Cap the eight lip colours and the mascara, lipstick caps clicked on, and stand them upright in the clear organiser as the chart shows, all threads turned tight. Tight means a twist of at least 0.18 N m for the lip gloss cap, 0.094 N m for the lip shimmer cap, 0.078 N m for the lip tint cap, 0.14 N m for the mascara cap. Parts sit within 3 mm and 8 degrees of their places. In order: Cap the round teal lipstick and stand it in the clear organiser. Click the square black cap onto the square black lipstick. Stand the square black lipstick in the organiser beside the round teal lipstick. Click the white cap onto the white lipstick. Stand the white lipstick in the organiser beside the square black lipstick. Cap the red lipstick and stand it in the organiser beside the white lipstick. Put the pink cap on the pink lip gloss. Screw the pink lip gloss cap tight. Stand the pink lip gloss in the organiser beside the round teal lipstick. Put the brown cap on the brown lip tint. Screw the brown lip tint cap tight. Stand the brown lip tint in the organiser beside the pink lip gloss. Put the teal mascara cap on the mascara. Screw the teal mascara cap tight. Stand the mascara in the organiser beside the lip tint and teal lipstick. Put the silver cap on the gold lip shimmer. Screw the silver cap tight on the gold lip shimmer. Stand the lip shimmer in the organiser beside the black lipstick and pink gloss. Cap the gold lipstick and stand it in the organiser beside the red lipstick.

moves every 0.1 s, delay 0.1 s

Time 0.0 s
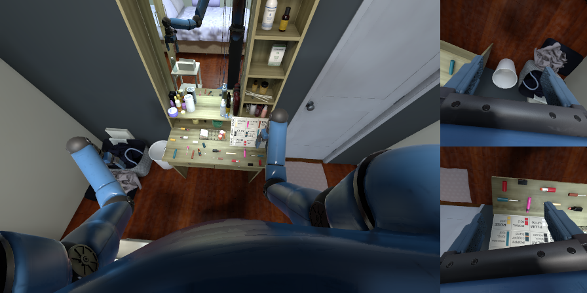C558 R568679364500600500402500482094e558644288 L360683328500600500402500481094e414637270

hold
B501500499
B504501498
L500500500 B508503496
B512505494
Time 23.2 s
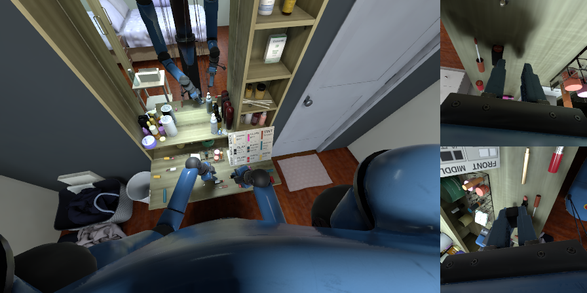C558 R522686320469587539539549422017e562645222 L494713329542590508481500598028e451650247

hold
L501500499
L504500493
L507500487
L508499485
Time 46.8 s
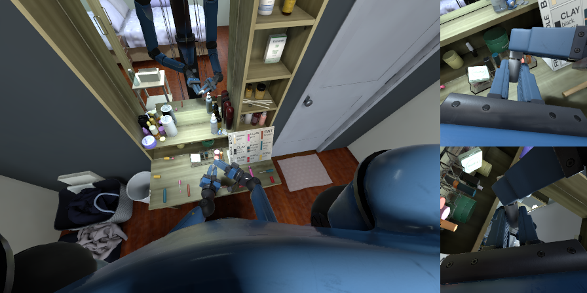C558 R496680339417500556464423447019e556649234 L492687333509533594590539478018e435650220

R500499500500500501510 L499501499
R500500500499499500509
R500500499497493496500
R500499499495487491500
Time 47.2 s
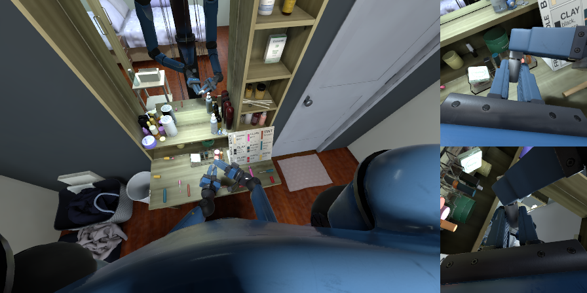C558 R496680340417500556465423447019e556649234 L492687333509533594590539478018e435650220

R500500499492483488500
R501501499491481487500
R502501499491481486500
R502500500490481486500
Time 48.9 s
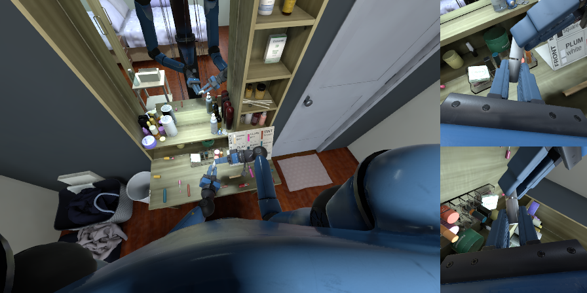C558 R497680339409541503464423447019e553651257 L492687333509533594590539478018e435650220

hold
hold
hold
hold
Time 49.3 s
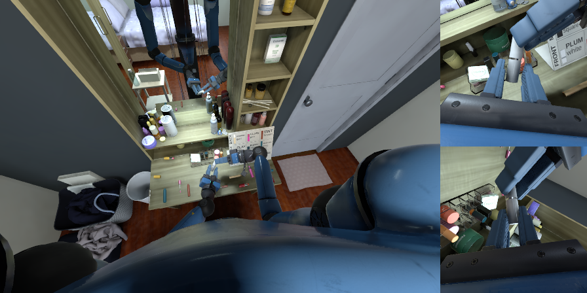C558 R497680339409541503464423447019e553651257 L492688333509533594590539478029e435650220

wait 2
L499496491
R499500500 L497493481499500499500
R496501502503501497500 L493494475496499494500
R492503505506503494500 L488497475493497487500
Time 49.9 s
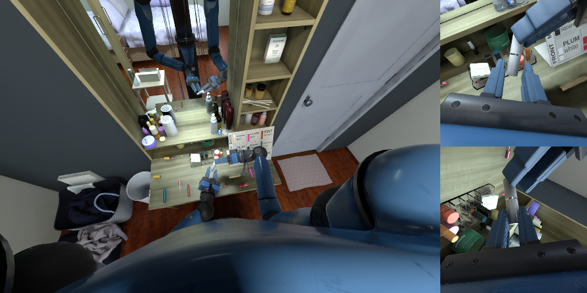C558 R496680339409542503463424447019e553651257 L491686328509534594590537478029e432649218

R487505509509505490500 L482502481489494480500
R483507512512507486500 L479507488485492476500
R480508515516509484500 L478508491484490475500
R478508518518510482500 L479508491484489476500
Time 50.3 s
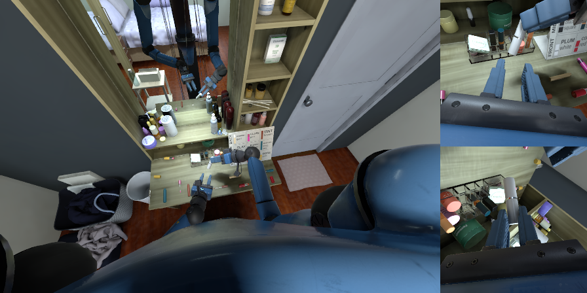C558 R490683344419556518446441440019e553651255 L483687320513548587599503484029e426646209

R479507517518510482500 L480508491484489477500
R480507516517510483500 L480508491483489477500
R482507515516509485500 L479508491482487478500
R484507514515508487500 L480508491482486479500
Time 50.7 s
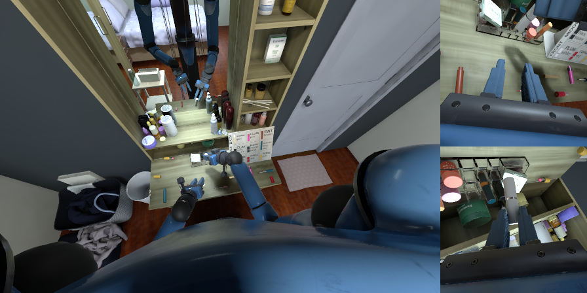C558 R481687351440566545426475438019e553651253 L473691316518563575594466505029e432643199

R487511511512507489500 L482507491484487481500
R490514508509505492500 L484506492486488483500
R494515505506503495500 L488504494489490488500
R497515502503501497500 L492503497492493492500
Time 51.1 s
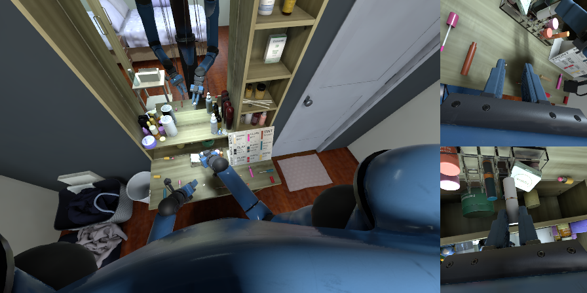C558 R475692356455565561418497443019e551651256 L466694312524573563578446533029e442643196

R499510500 L496502498495497496500
R500503500
hold
hold
R501505500
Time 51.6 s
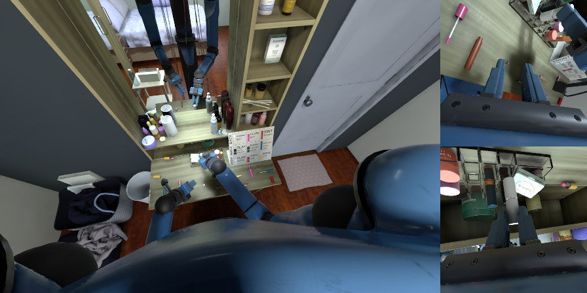C558 R475696356456564563418499443019e550651257 L464695312525576560573444539029e445644197

R501510500500501500500
R501513500
R500513500
R500513500
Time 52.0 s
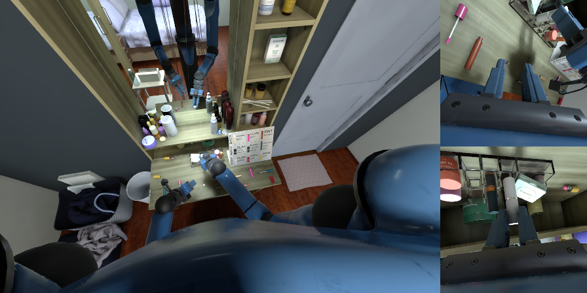C558 R475699356457565563417499444019e550651257 L464695312525576560573445539029e445644197

R500512499
R500509500
R500506500
hold
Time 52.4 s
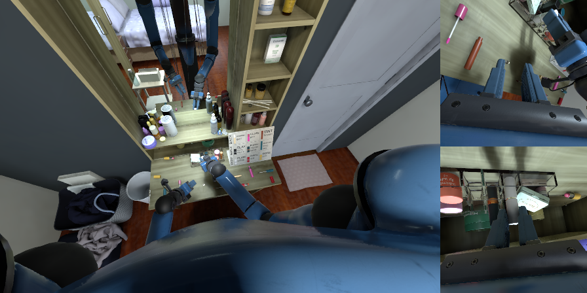C558 R475705356457564563417499444019e549651258 L464695312525576560573445539029e445644197

R500501499500500499510
R500500499500500499508
hold
hold
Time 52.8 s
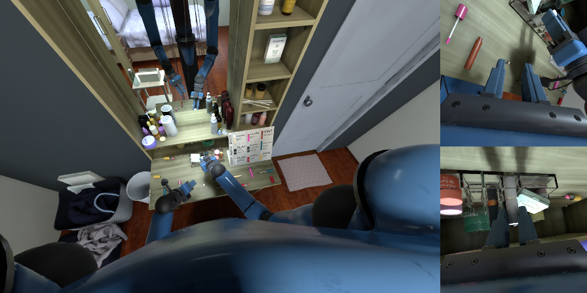C558 R475705356457565563417500444019e549651258 L464695312525576560573445539029e445644197

hold
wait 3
R504494495
R509488489500501501500
R516486484497504503500 L500499500
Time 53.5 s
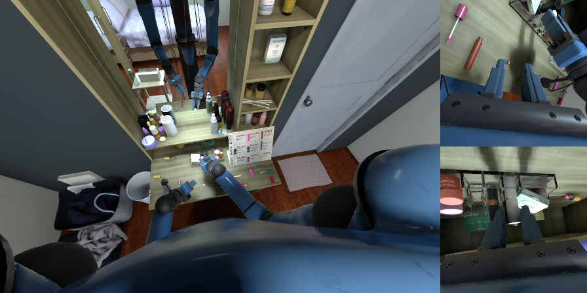C558 R476704355457565563417500444027e550651256 L464695312525576560573445539029e445644197

R522488483492507505503
R526494487487513509500
R529501492483518512500
R530505495481520512500
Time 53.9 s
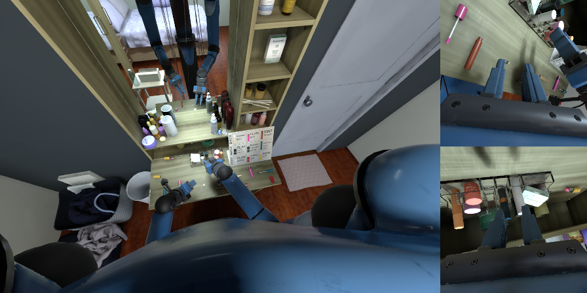C558 R485700348459568560412487455027e556651249 L464694312525576560573445539029e445644197

R529505495481521512500
R529505494482522511500
R530505494482523510500 L501500500
R530505494483524509500 L503501500499499499500
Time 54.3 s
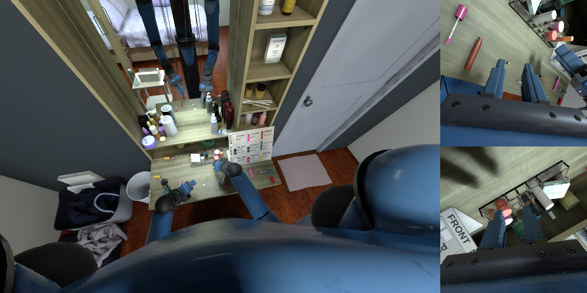C558 R498702345463577552408462492030e557651245 L464694312525576560573445539029e445644197

R529505494483524509500 L506501500498498498500
R529505494483524508500 L509502501497497497500
R530504495484524507500 L511503501496496497500
R530505495485525507500 L515504501495495496500
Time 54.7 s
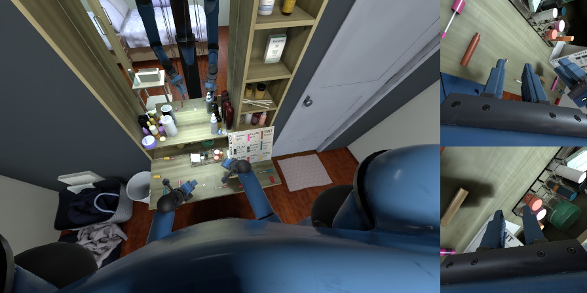C558 R511704343469585542420453537030e557651243 L467695312526577559571444543029e443644198

R530505494485526506500 L518505502494495494500
R529504494485526505500 L522505502492494493500
R529504494485526504500 L525506501491492493500
R530505494486527504500 L526507502491491492500
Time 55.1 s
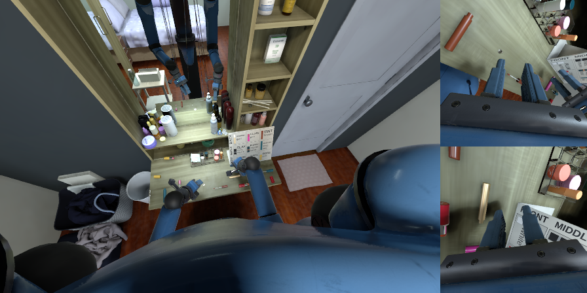C558 R525706340475591532447459574030e555651243 L474697313528580553562443554029e440646204

R530504494487528503500 L528507502490491492500
R530504494487527502500 L530507502489491492500
R530504494487527501500 L531508503488490492500
R530504494487528500500 L532508503488489492500
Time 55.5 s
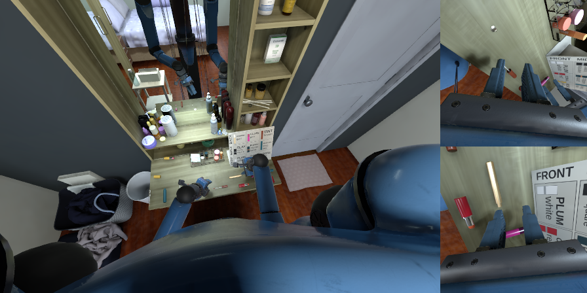C558 R538708337481596521485476596030e553651245 L487701314530584545546446570029e439649213

R530504494488528500500 L533508502487488492500
R530504494489529499500 L535509502486488492500
R529504493489529498500 L536508503486488492500
R529503494490528497500 L536508503486487493500
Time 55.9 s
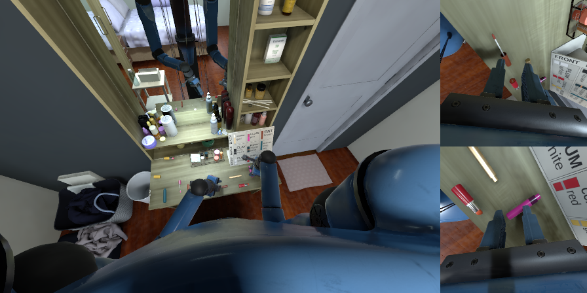C558 R552710335488599510529494596030e553651249 L502705315533588533526457587029e443651226

R530503494490528496500 L535508503486487493500
R530504494491529495500 L535508502486487494500
R530503494491529495500 L534508502486487494500
R530503493491529494500 L532507502487489495500
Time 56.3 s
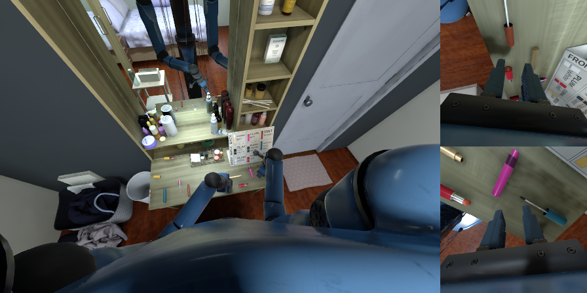C558 R565712332495600498567504574030e553651254 L518709316537590521504476597029e450651238

R529503494492528493500 L528506502489490496500
R525503495494525493500 L523505502491491497500
R521502496495520494500 L518504501492493498500
R516501496496515495500 L514503501494495498500
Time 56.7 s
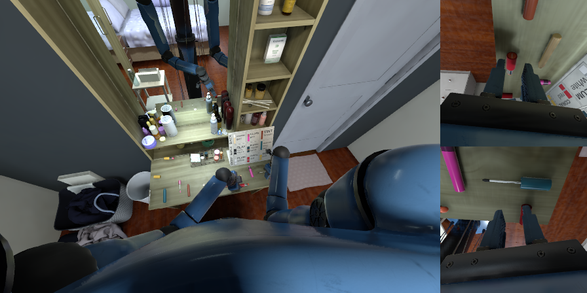C558 R577713329501599487592504538030e555651260 L531712317540591512486493599029e458650247

R511500497498511496500 L510502501496497499500
R506500498499506498500 L505500500498498499500
L502499500
hold
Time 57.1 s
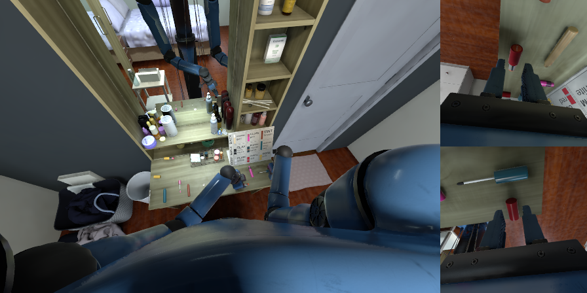C558 R583714328504598483598500521030e556651262 L535713317541591508480501598029e461648251

hold
R498505500500501500500 L499505500500501500500
R498511500500502500500 L499511500
R499513500 L499513500500501500500
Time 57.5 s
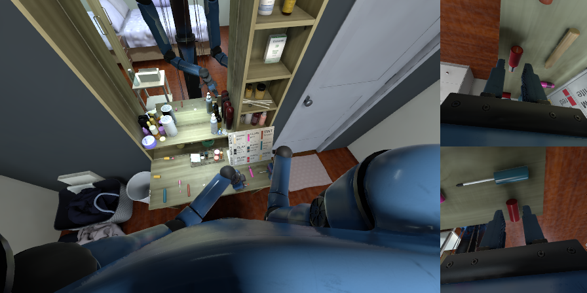C558 R582715328503598482598500520030e556651262 L535714318542591507481501598029e462648251

R499512500 L500512500
R500509500 L500510500
R500506500 L500507500
R500503500
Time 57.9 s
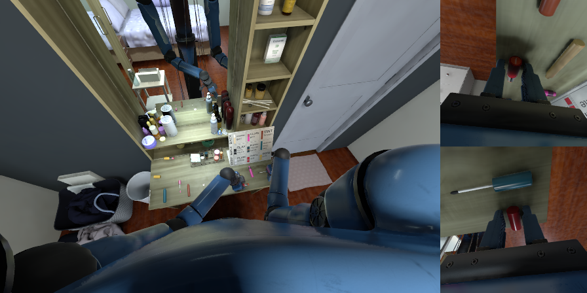C558 R582720328503598482598500520030e556651263 L535719317542591507482501598029e462648252

hold
R500500500
R500500500500500500470 L500500500500500500471
hold
hold
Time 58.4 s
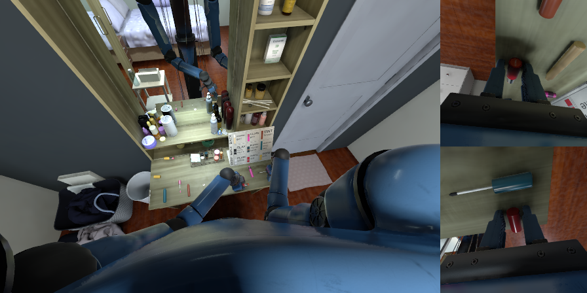C558 R582721328503598483598500520030e556651263 L535720318542591507482501598029e462648253

hold
hold
hold
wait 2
R500490500 L499491499
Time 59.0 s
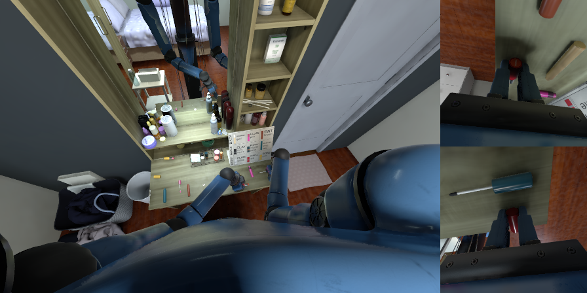C558 R582721328503598483598500520019e556651263 L535720318542591507482501598018e462648253

R498480501501500501500 L496482500501499499500
R487475504503501506500 L488476502501496496500
R473472507507501512500 L478473505502492491500
R457473510511501518500 L469473510502487484500
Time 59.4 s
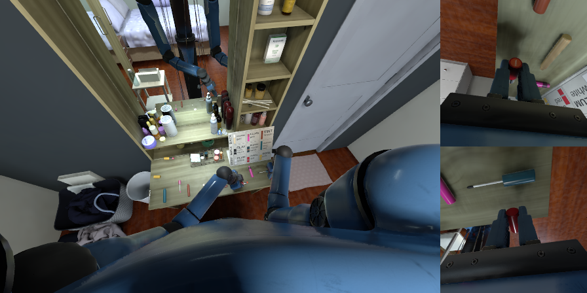C558 R578712329497599487598506519019e555651262 L531711318545589510477500597018e459649249

R445476512514501524500 L462475514502483479500
R441477512516501527500 L459476516502482477500
R441476513517501528500 L459476516501482475500
R441475513517502528500 L459476517499484474500
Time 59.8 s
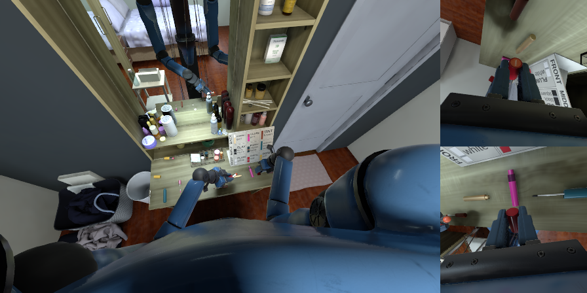C558 R555701335463592508591535522019e554651255 L515700324566570526455509589018e449651236

R441474512516502528500 L460477516499486475500
R442474512516501528500 L464479514499488477500
R443473512517501528500 L470482512498491480500
R444472512517502528500 L478487508498494485500
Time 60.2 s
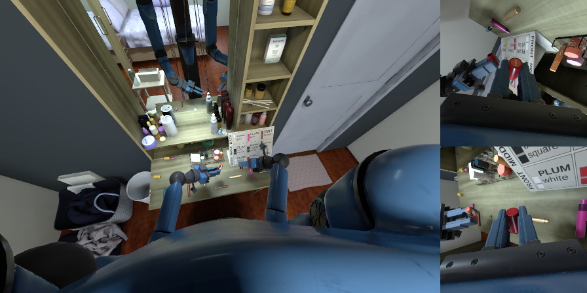C558 R529689340429565529571562533019e551651246 L498690331581543540445529578018e447651229

R446473511516502527500 L485491506499496490500
R452475509514502524500 L493495503499498494500
R461479507512502521500 L498498501
R472485505509502515500
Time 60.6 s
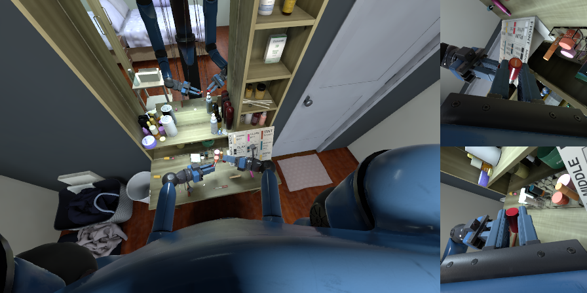C558 R506678344413526541545575548019e552651241 L493687333584533543446538575018e447651229

R482491504506501510500
R491496502
hold
hold
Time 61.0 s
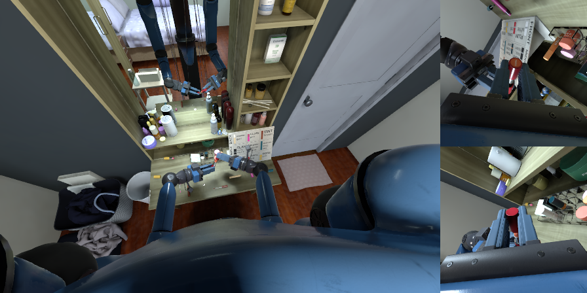C558 R499674346411512543536577553019e553651242 L493687333584533543446538575018e447651229

R500500500
hold
R499501499501500501500 L500500500
R497502497
R495505494
R494508491
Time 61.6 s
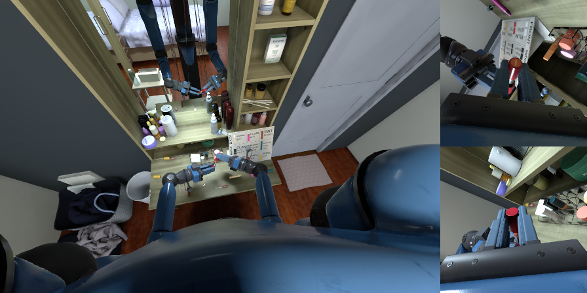C558 R499675345411511544536577553019e553651242 L493687333584533543446538575018e447651229

R495509491
R495508492
R495508492
R495508492
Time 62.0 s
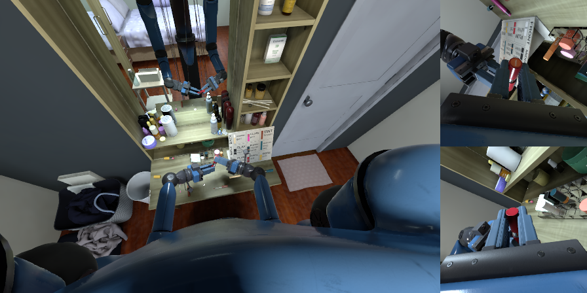C558 R496678342411511544536577553019e554650239 L493687333584533543446538575018e447651229

R495507492500499499500 L500500500501500500500
R494508491
R494508491499498499500 L502497503501499498500
R495508491 L503495504
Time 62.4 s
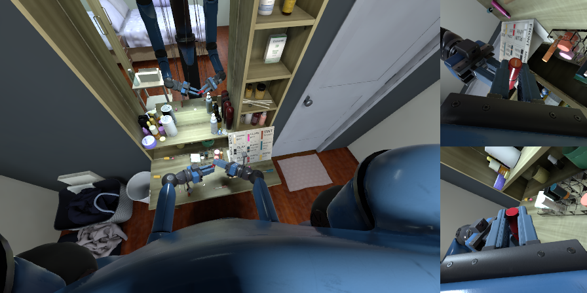C558 R495681339411511544536576554019e554650237 L492688332584534543446538575018e447651229

hold
R496505494
R498502498
R500498501499499500500 L504494506501500499500
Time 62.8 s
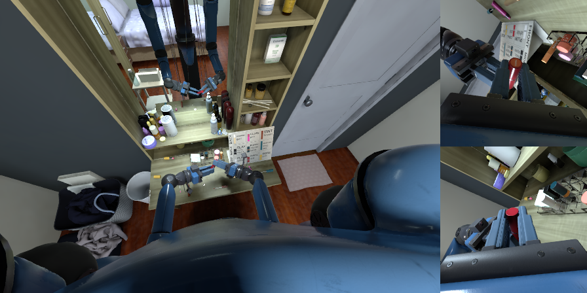C558 R495681339411511544536576554019e555650237 L492689331584533543446538575018e447651228

R502496503 L503495505501500500500
R502496504 L502497503
R502497503500500500500 L501499501500500500500
hold
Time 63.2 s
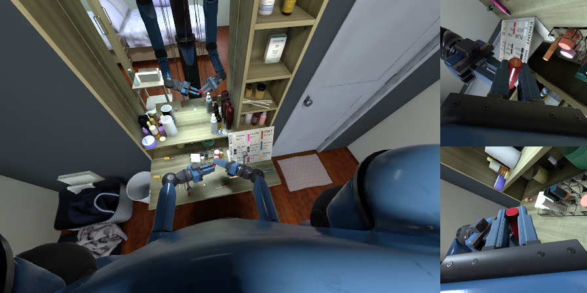C558 R495680340411511544536576554019e554650238 L493687333584533544446538575018e447651229

hold
hold
L499501499500500500511
hold
hold
